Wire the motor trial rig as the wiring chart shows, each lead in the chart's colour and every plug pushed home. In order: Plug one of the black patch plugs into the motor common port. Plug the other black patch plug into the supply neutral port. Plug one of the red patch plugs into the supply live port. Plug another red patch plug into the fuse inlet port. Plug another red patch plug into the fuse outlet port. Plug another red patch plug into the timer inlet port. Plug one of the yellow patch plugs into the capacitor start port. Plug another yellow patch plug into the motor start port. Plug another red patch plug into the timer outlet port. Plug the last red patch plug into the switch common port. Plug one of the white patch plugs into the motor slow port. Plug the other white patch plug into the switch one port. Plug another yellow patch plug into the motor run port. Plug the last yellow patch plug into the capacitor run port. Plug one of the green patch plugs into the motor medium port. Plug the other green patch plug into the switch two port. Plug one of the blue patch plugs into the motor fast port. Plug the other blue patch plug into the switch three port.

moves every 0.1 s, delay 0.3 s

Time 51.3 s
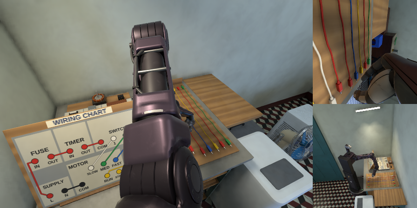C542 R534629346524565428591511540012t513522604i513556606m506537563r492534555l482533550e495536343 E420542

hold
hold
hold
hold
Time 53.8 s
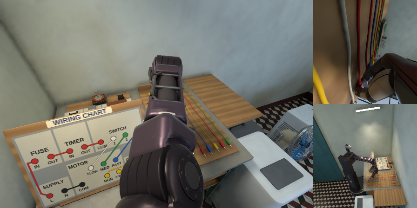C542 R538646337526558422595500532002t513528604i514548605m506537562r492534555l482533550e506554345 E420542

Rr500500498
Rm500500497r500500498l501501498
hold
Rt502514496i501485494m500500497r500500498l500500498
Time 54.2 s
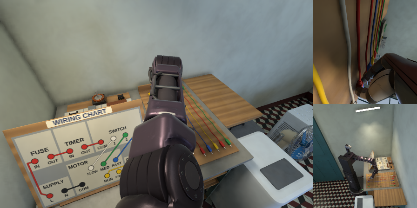C542 R538646337526558422595500532001t512529604i514548605m506537558r492534552l482533547e506554345 E420542

hold
R500494499m500500498r500500498l500500498
R499487500501499501500
R497479505505497505500t503514495m500501498r500501498
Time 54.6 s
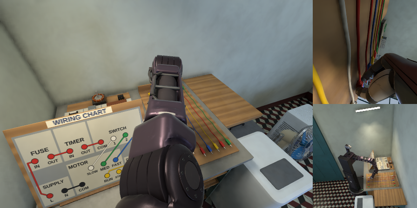C542 R538646337526558422595500532001t512529604i513548605m506537555r492534550l482534545e506554345 E420542

R495474511509494508500
R494472514512493511500
R494472514513493512500
R495472514514492512500
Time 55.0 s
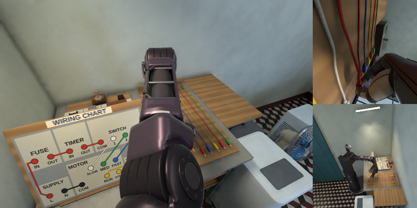C542 R537639340525564428593504536002t513528604i513548605m506538553r492534548l482534544e498543345 E420542

R496473513513492511500
R496474512513492511500
R495476512513492512500
R495476512514492512500
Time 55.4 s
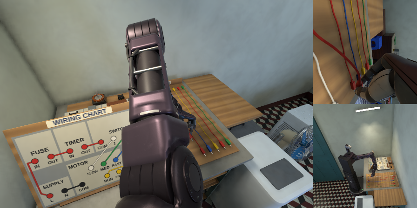C542 R535628347520580444587511547002t513528604i513548605m506538553r492534548l482534544e491527340 E420542

R495476512514492511500
R496477512513492511500
R496478513513492512500
R495478513513492512500
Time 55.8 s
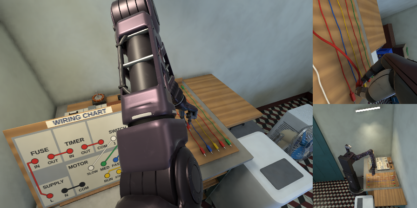C542 R533619353511592462579515559002t513528604i513548605m506538553r492534548l482534544e486515333 E420542

R495478513514492512500
R495478514514492511500e493495495
R495478515514492511500e503492495
R495478515514492512500e509491496
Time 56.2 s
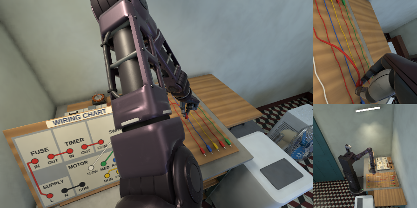C542 R531610359498598481569515571002t513528604i513548605m506538553r492534548l482534544e480512329 E420542

R495478515513492512500e511491496
R495477516514491511500e514490497
R495476517514491511500e517490497
R495475517514491511500
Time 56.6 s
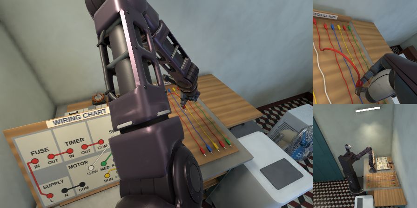C542 R528601366484599498558511581002t513529604i513548605m506538553r492534548l482534544e482508327 E420542

R494475518514491511500
R494474519514491511500
R493473521513491511500
R493471522513491511500
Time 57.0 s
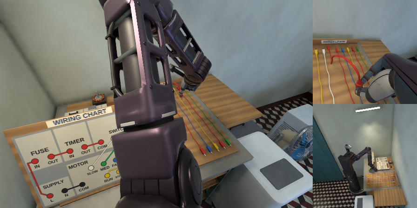C542 R526591374468594514546502589002t513529604i513548605m506538553r492534548l482534544e489504325 E420542

R492468524513491511500
R491465527513490511500e520497498
R490462530513490511500e518500500
R489460532512490510500e517501500
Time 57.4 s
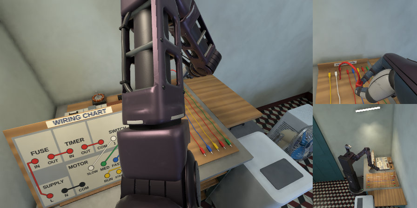C542 R522579384452584525535492593002t513529604i513548605m506538553r492534548l482534544e498500323 E420542

R489458532511491509500e515501500
R489458531509493507500e511502501
R490459529507494506500e509503503
R490462527505495505500e507505505
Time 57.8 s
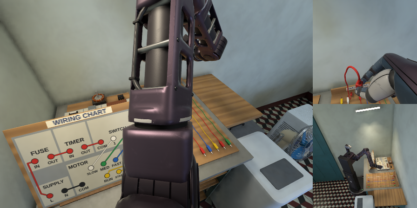C542 R518563397437572530523481595002t513529604i513548605m506538553r492534548l482534544e504500323 E420542

R491465525504496503500e505506506
R491468522502497502500e503507506
R492471519501497500500t501514495i503486495r500501499l500501499e502509508
R492474516500496499500
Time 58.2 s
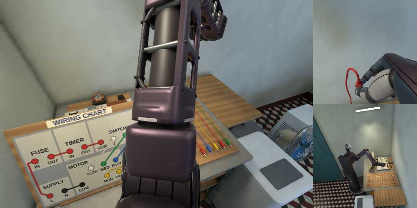C542 R514548409430565529517475595002t513528604i513548605m506538553r492534548l482534544e507501324 E420542

R493476514500496499500
R493480510500496499500
R494483507501497499500
R494486503501497499500
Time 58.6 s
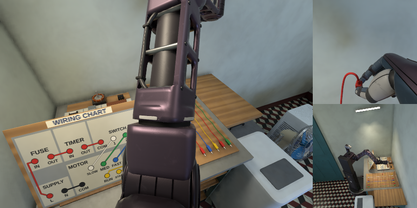C542 R511537416429565525511476596002t512529604i516548606m506538553r492535547l482535543e508504326 E420542

R494489500500497499500
R495493499t504514495r499501500
R498497499500499500500
hold
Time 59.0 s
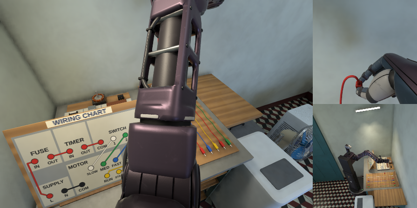C542 R509531418429567522506475597001t511529604i516548606m506538553r492535547l482535543e509506328 E420542

hold
Rt505514495i500485493
R498499498
hold
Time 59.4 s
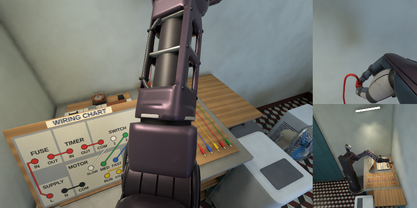C542 R509530419428567521506475597001t512529604i516548606m506538553r491536547l482535543e509506328 E420542

hold
hold
hold
B502501505
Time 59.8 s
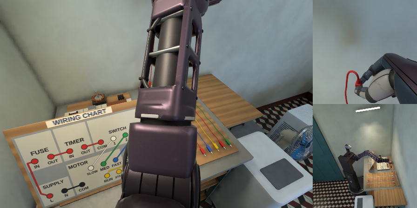C542 R509530418428567521506475597002t515529604i515548605m506538553r491536547l482535543e509506328 E420542

Ri501486495 B506502518
B511504536
B516507550
B518508556
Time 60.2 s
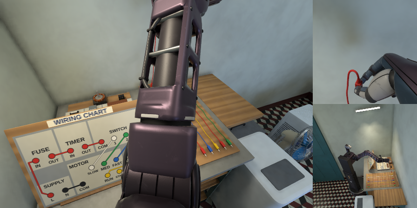C542 R509530418428566521506475597002t515529604i514548605m506538553r491536547l482535543e508506328 E420542

Rt500514495i503485494 B518507554
B514505544
B508503527
hold
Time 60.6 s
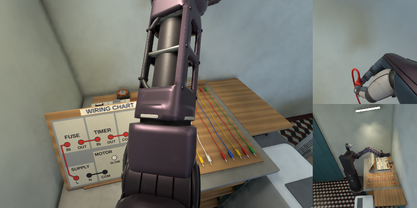C542 R509530418429567521506475597002t516529604i513548606m506538553r491536547l482535543e510506328 E420542

hold
hold
hold
hold
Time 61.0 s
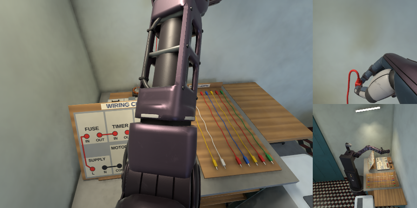C542 R509530419428567521506475597002t515529604i515548606m506538553r491536547l482535543e509506328 E420542

hold
hold
hold
hold
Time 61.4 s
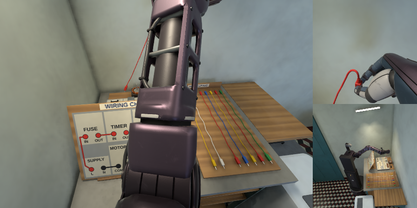C542 R509530418428567521506475597002t515529604i515548606m506538553r491536547l482535543e509506328 E420542

hold
hold
Rt500513495
hold
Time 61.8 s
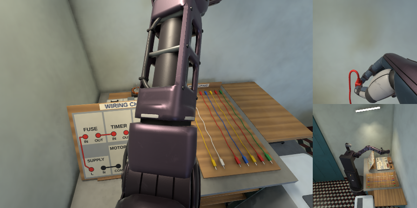C542 R509530418428567521506475597002t515529604i515548606m506538553r491536547l482535543e509506328 E420542

hold
hold
hold
hold
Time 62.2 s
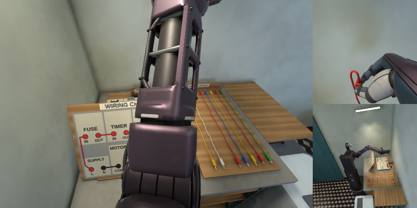C542 R509530418428567521506475597002t514529604i515548606m506538553r491536547l482535543e509506328 E420542

hold
hold
hold
hold
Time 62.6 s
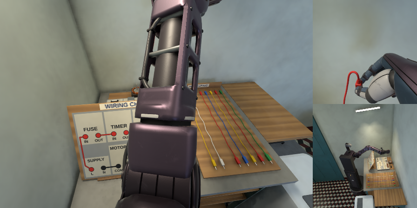C542 R509530418428567521506475597002t514529604i515548606m506538553r491536547l482535543e509506328 E420542

hold
hold
hold
hold
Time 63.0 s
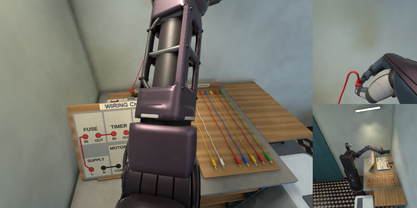C542 R509530418428567521506475597002t514529604i515548606m506538553r491536547l482535543e509506328 E420542

hold
hold
hold
hold
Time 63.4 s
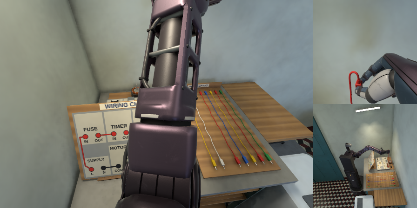C542 R509530418428567521506475597002t514529604i515548606m506538553r491536547l482535543e509506328 E420542

hold
hold
hold
hold
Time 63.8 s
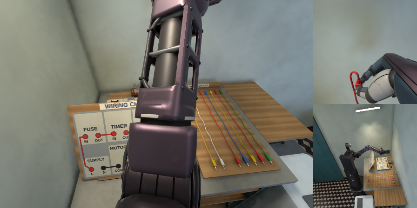C542 R509530418428567521506475597002t514529604i515548606m506538553r491536547l482535543e509506328 E420542

hold
hold
hold
hold
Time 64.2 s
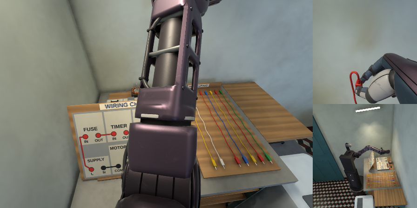C542 R509530418428567521506475597002t514529604i515548606m506538553r491536547l482535543e509506328 E420542

hold
hold
Rt502513496
hold
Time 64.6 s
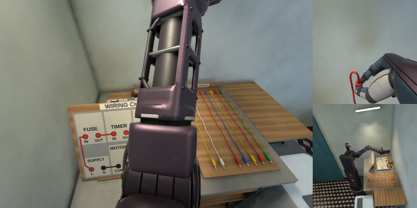C542 R509530418428567521506475597002t514529604i515548606m506538553r491536547l482535543e509506328 E420542

hold
hold
hold
hold
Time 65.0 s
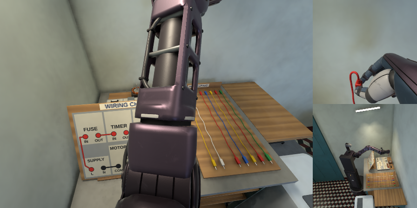C542 R509530418428567521506475597002t514529604i515548606m506538553r491536547l482535543e509506328 E420542

hold
hold
hold
hold
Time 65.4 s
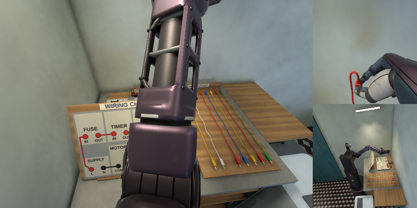C542 R509530418428567521506475597002t514529604i515548606m506538553r491536547l482535543e509506328 E420542

hold
hold
hold
hold
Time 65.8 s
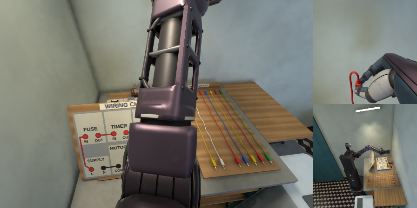C542 R509530418428567521506475597002t514529604i515548606m506538553r491536547l482535543e509506328 E420542

hold
hold
Rt503514495
hold
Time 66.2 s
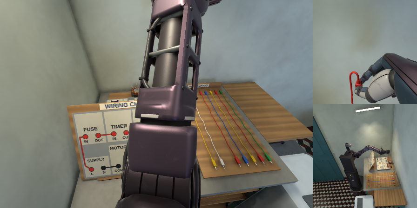C542 R509530418428567521506475597002t514529604i515548606m506538553r491536547l482535543e509506328 E420542

hold
hold
hold
hold
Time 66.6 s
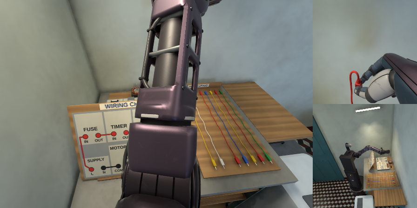C542 R509530418428567521506475597002t515529604i515548606m506538553r491536547l482535543e509506328 E420542

hold
hold
hold
hold
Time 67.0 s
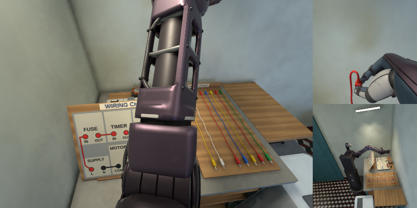C542 R509530418428567521506475597002t515529604i515548606m506538553r491536547l482535543e509506328 E420542

hold
hold
hold
hold
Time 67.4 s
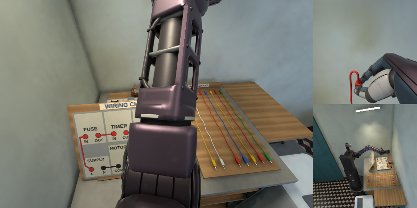C542 R509530418428567521506475597002t515529604i515548606m506538553r491536547l482535543e509506328 E420542

hold
hold
hold
hold
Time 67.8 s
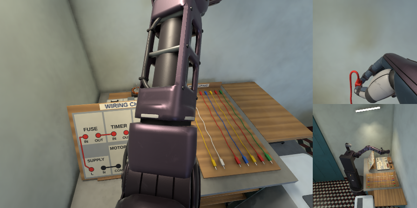C542 R509530418428567521506475597002t515529604i515548606m506538553r491536547l482535543e509506328 E420542

Rt501513495i501485493
hold
hold
hold
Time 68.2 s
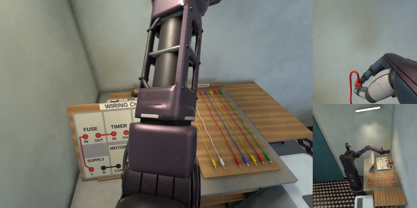C542 R509530418428567521506475597002t515529604i515548606m506538553r491536547l482535543e509506328 E420542

hold
hold
hold
hold
